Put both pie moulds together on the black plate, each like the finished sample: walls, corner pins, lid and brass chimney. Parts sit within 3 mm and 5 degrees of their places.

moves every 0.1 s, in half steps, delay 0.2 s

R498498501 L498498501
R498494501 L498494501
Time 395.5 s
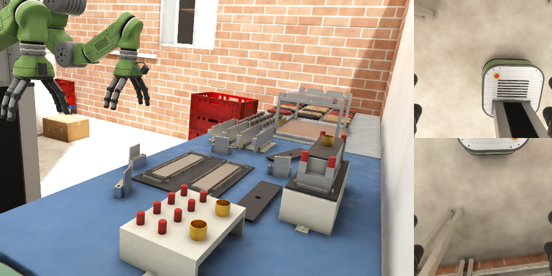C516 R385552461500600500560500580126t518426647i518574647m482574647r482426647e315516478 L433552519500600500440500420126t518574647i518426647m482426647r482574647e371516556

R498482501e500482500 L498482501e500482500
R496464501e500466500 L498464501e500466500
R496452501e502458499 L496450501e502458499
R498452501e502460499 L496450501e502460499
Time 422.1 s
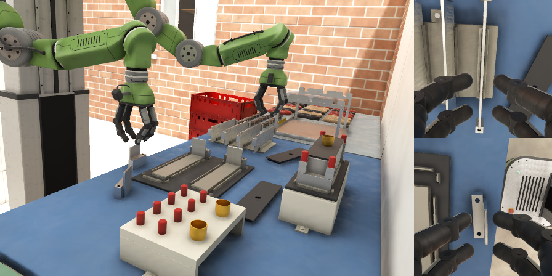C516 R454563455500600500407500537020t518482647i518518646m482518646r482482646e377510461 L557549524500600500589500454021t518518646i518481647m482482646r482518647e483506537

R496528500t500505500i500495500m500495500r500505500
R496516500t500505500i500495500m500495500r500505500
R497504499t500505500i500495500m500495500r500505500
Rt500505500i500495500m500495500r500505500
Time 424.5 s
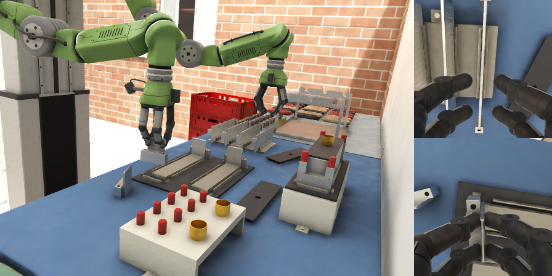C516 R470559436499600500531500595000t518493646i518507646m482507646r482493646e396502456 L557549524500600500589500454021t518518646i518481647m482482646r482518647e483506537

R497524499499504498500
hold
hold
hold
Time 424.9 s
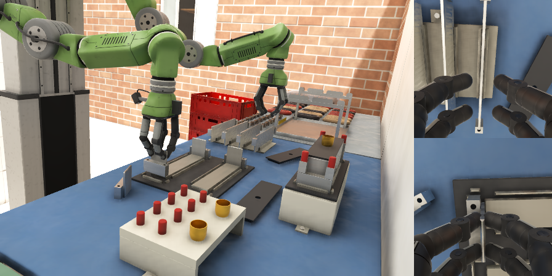C516 R473565434499600500548501588000t518493646i518507646m482507646r482493646e399504455 L557549524500600500589500454021t518518646i518481647m482482646r482518647e483506537

hold
R497502499
R496506500501500497500
R496508500
R496508500
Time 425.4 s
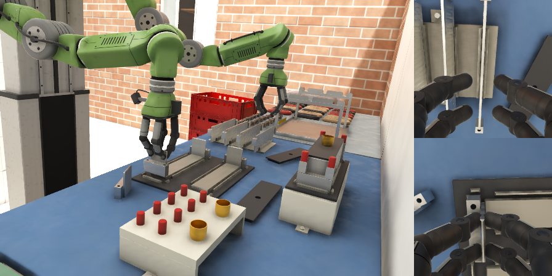C516 R473565434499600500548501588000t518493646i518507646m482507646r482493646e398504455 L557549524500600500589500454021t518518646i518481647m482482646r482518647e483506537

R497508499
R497508499
R497508499
R497506499
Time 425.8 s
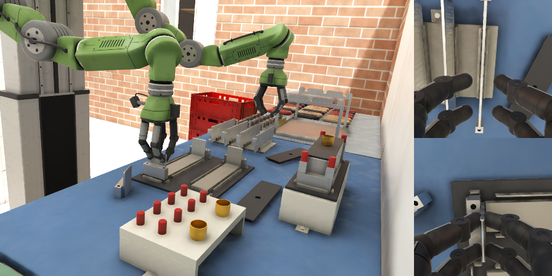C516 R472567434500600500548500588000t518493646i518507646m482507646r482493646e397505455 L557549524500600500589500454021t518518646i518481647m482482646r482518647e483506537

R497506499
R497506499
hold
hold
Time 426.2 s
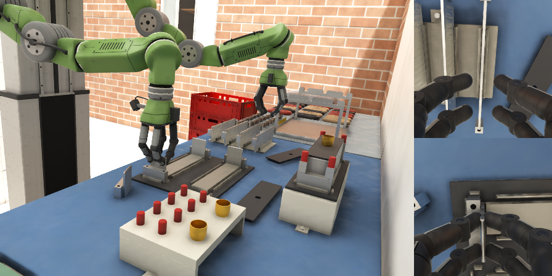C516 R472569434500600500548500588000t518493646i518507646m482507646r482493646e397506455 L557549524500600500589500454021t518518646i518481647m482482646r482518647e483506537

hold
Rt500511495i500484492m500483492r500517492 L497498499500502500500
Rt500504499i500494498m500494498r500506498
Rt500499500i500501500m500501500r500499500
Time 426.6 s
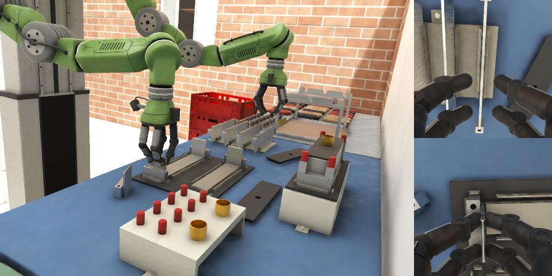C516 R472569434501600500548500588000t518493646i518507646m482507646r482493646e398506455 L557549524500600500589500454021t518518646i518481647m482482646r482518647e483506537

Rt500499500i500501500m500501500r500499500
Rt500498500i500501500m500501500r500498500
R496498500t500498500i500502500m500502500r500498500
R496476500t500494500i500505500m500506500r500494500
R496454498500502500500t500492500i500509500m500509500r500492500 L497496499
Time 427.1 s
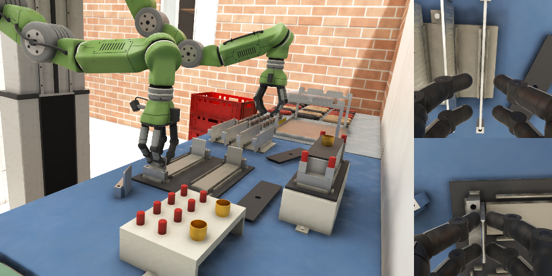C516 R472569434501600500548500588002t518491647i518509646m482509647r482491647e398506455 L557549524500600500588500453021t518518646i518481647m482482646r482518647e483506537

R491446489500514500500t500493500i500507500m500507500r500493500
R483452478501532502500
R474464462501558502500
R464476449500580500500r500499500e488488491
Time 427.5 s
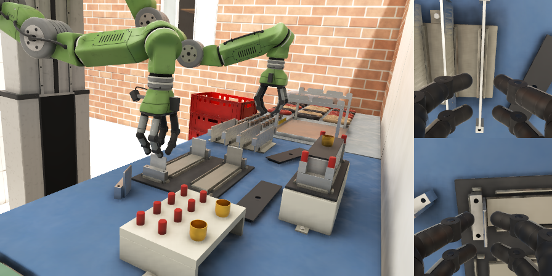C516 R472561433501600500552500585018t518483647i518517646m482517647r482484647e397503455 L557549524500600500588500453021t518518646i518481647m482482646r482518647e483506537

R459488440500590500500e488500491
R459496440501592502500e490500490
R462508446501584502500
R467520454500572500500
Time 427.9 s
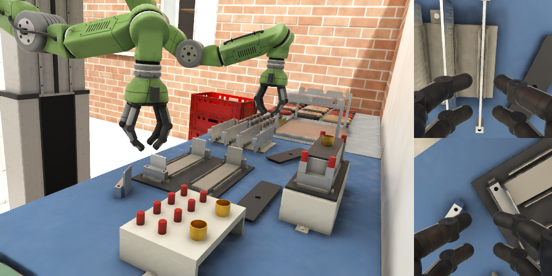C516 R466556424500600500585500553020t518482647i518518647m482518647r482482647e394500454 L557549524500600500588500453021t518518646i518481647m482482646r482518647e483506537

R477530472498546501500
R489536488498520501500
R495524496
hold
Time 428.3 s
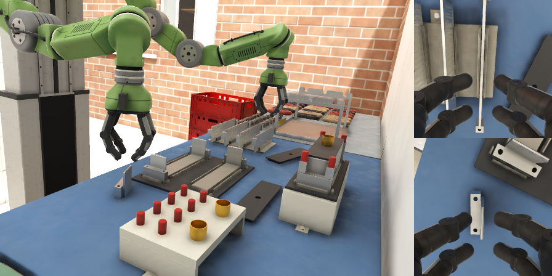C516 R458560413500600501600500495021t518482647i518518647m482518647r482482647e392500452 L557549524500600500588500453021t518518646i518481647m482482646r482518647e483506537

R498498501
hold
hold
hold
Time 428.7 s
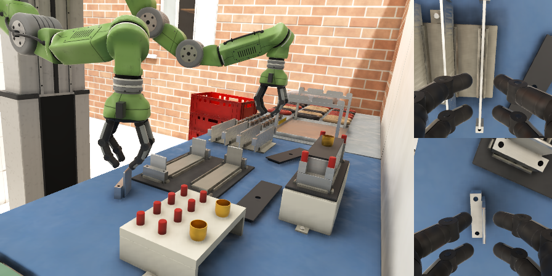C516 R458563412500600500600500492021t518482647i518518647m482518647r482482647e392501452 L557549524500600500588500453021t518518646i518481647m482482646r482518647e483506537

R498516501500502500500t500505500i500495500m500495500r500505500
R499532503501502497500
R499534503t500505500i500495500m500495500r500505500
R497524499t500505500i500495500m500494500r500505500
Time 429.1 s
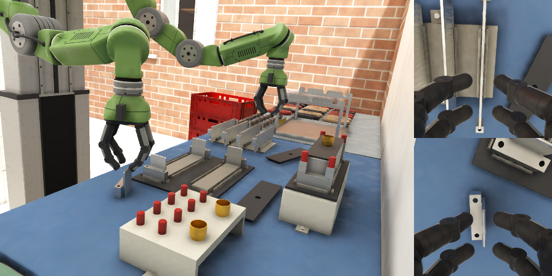C516 R458566413500600501600500492016t518484647i518516647m482516647r482484647e392502452 L557549524500600500588500453021t518518646i518481647m482482646r482518647e483506537

R497514499t500505500i500495500m500494500r500505500
Rt500505500i500495500m500494500r500505500
Rt500505500i500495500m500494500r500506500
Rt500501500i500495500m500499500r500506500
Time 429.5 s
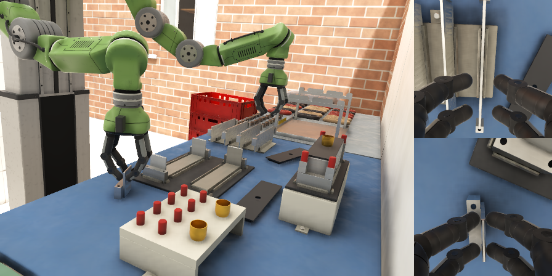C516 R458570413501600501600499492005t518490647i518511647m482510647r482489647e392504452 L557549524500600500588500453021t518518646i518481647m482482646r482518647e483506537

Rt500505497i500492496m500491496r500508496
Rt500511494i500483491m500482490r500516491
Rt500517491i500478487m500475486r500522487
Rt500516492m500477487
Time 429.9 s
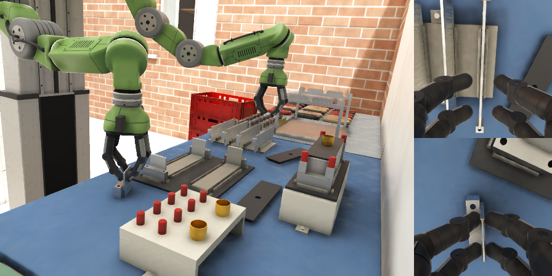C516 R458570413501600501600499492000t518492647i518508647m482508647r482492647e392504452 L557549524500600500588500453021t518518646i518481647m482482646r482518647e483506537

Rt500515492
hold
R498496501
hold
hold
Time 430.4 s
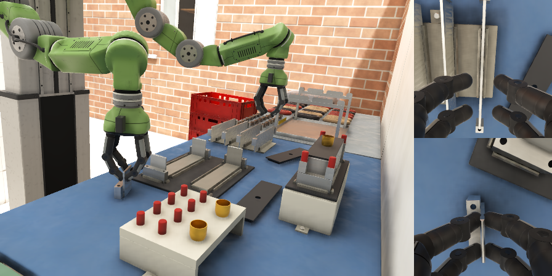C516 R458570413501600501600499492000t518493646i518507646m482507646r482493646e392504452 L557549524500600500588500453021t518518646i518481647m482482646r482518647e483506537

hold
R503480501500496500500
R513460502500488500500
R536456507500468500500
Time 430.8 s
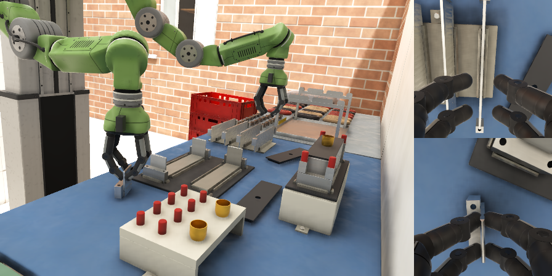C516 R458570413501600501600499492000t518493646i518507646m482507646r482493646e392504452 L557549524500600500588500453021t518518646i518481647m482482646r482518647e483506537

R564460512498444501500
R588466517498426501500
R602470518500416500500
R605480519500414500500
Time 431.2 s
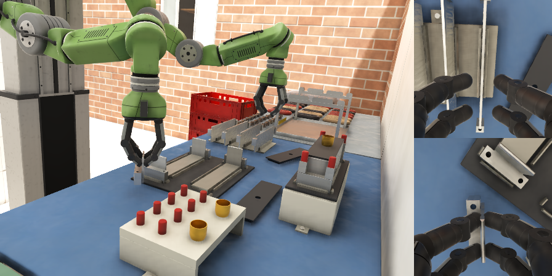C516 R469561415500600500597500523000t518493646i518507646m482507646r482493646e398501450 L557549524500600500588500453021t518518646i518481647m482482646r482518647e483506537

R600488519499416498500
R582500515499428498500
R560512512499446498500
R531528506501470497500
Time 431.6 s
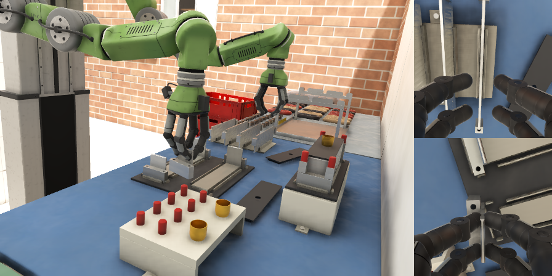C516 R492558418499600500564501577000t518493646i518507646m482507646r482493646e417497446 L557549524500600500588500453021t518518646i518481647m482482646r482518647e483506537

R508536502
R497524499
R496508500499500498500
hold
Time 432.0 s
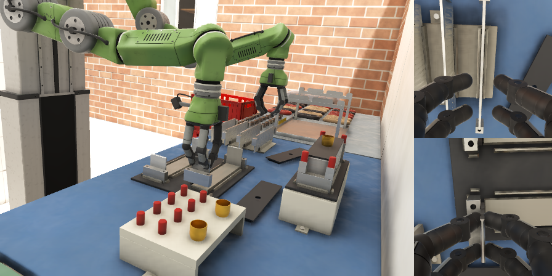C516 R499563420499600500548500588000t518493646i518507646m482507646r482493646e426497444 L557549524500600500588500453021t518518646i518481647m482482646r482518647e483506537

hold
hold
hold
R496500498
R496502498
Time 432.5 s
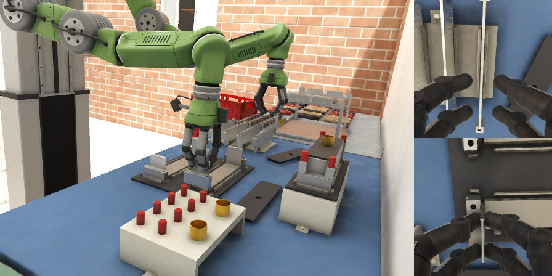C516 R499564420500600500548500588000t518493646i518507646m482507646r482493646e425498445 L557549524500600500588500453021t518518646i518481647m482482646r482518647e483506537

R496506500
R496508500
R497510499
R497508499
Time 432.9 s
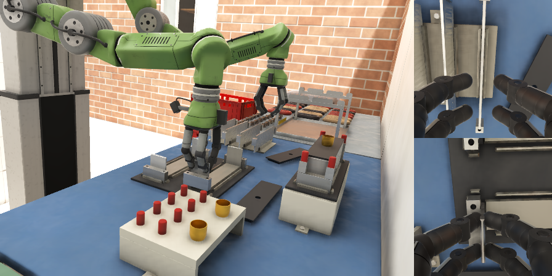C516 R499566419500600500548500588000t518493646i518507646m482507646r482493646e425498445 L557549524500600500588500453021t518518646i518481647m482482646r482518647e483506537

R497508499
R497508499
R495506498
R495506498
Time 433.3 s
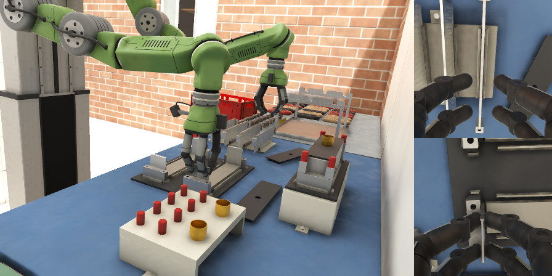C516 R499568419500600500548500588000t518493646i518507646m482507646r482493646e425499444 L557549524500600500588500453021t518518646i518481647m482482646r482518647e483506537

R497506499
hold
hold
hold
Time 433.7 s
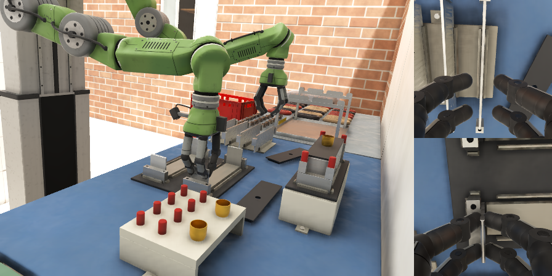C516 R499569419500600500548500588000t518493646i518507646m482507646r482493646e425499444 L557549524500600500588500453021t518518646i518481647m482482646r482518647e483506537

Rt500508496i500488494m500487494r500512494 L496522498
Rt500501500i500499500m500499500r500501500 L496544498
Rt500499500i500501500m500501500r500499500 L495550498500502500500
Rt500498500i500501500m500501500r500498500 L496544498
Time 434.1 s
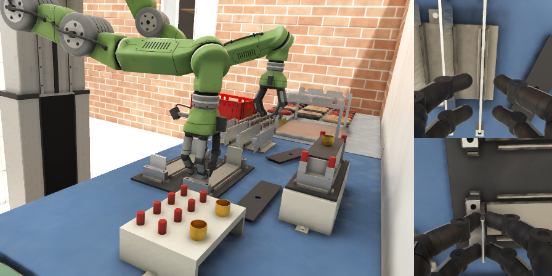C516 R499569419500600500548500588000t518493646i518508646m482508646r482493646e426499444 L557553524499600500588500453021t518518646i518481647m482482646r482518647e483506537

Rt500498500i500501500m500501500r500498500 L496528498501502497500
R496496500t500497500i500502500m500502500r500497500
R496474500t500492500i500508500m500509499r500492500
R496454498t500488500i500512500m500513499r500488500
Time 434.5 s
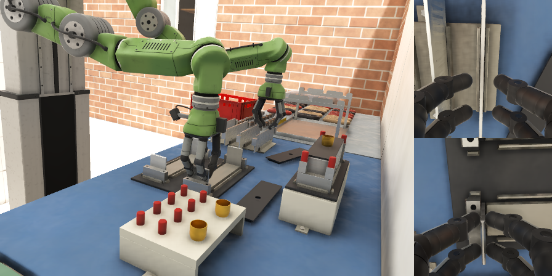C516 R499570419500600500548500588004t518490646i518510646m482510647r482490647e425500444 L557561524500600500588500452021t518518646i518481647m482482646r482518647e481509537

R492448486502508499500m500510500
R485450469502522499500r500493500
R474458441500542500500e495486475
R466468416500558500500m500501500e495486464
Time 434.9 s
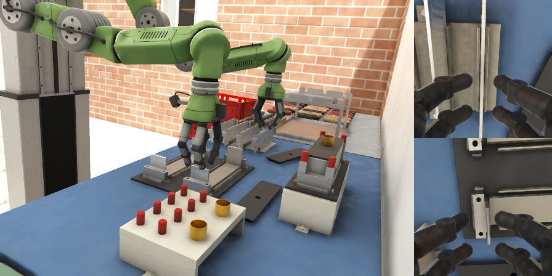C516 R498560417501600500552499585026t518479646i518521646m482521646r482480647e425497444 L557561524500600500588500452021t518518646i518481647m482482646r482518647e481509537

R461476398500568500500e496484456
R458482393501574502500
R455486392501578502500
R455486392498578501500
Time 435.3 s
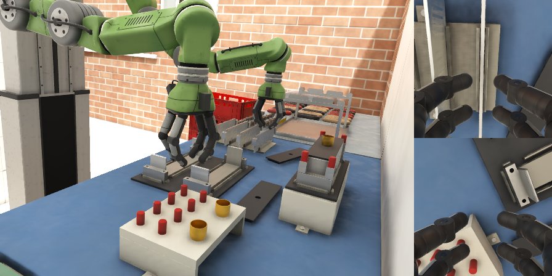C516 R491554398501600500585499553028t518478646i518522647m482522647r482477647e422494437 L557561524500600500588500452021t518518646i518481647m482482646r482518647e481509537

R455486392498576501500
R456486394497574499500
R459486399497572499500
R463488411500564500500
